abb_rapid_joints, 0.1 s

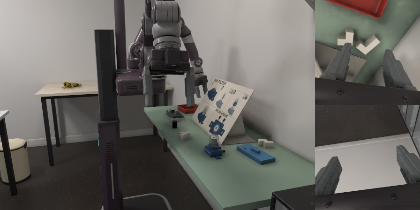R joints 100 38 0 84 0 36 -10, -35 -739 1145, -7 -38 -92, 100 -2 -6, 94. L joints 0 29 43 84 0 12 -72, 494 187 940, 22 0 -98, 93 29 21, 54. Torso joints 811. Base. Camera -210 -1278 1284, 25 94 -25, 97 -26 -1
T_ROB_R: MoveAbsJ [99.9,37.9,-0.3,83.9,0.1,35.7,-9.6], vmax, fine, tool0;
T_ROB_R: g_MoveTo 94.0;
T_ROB_L: MoveAbsJ [-0.1,29.2,42.5,83.6,-0.5,11.9,-72.4], vmax, fine, tool0;
T_ROB_L: g_MoveTo 54.0;
Set_torso [810.6];
Set_base [0.0,0.0,0.0];

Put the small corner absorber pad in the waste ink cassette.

T_ROB_L: MoveAbsJ [0.0,35.1,40.9,80.0,0.7,18.2,-73.7], vmax, fine, tool0;
Set_base [0.1,0.0,0.0];
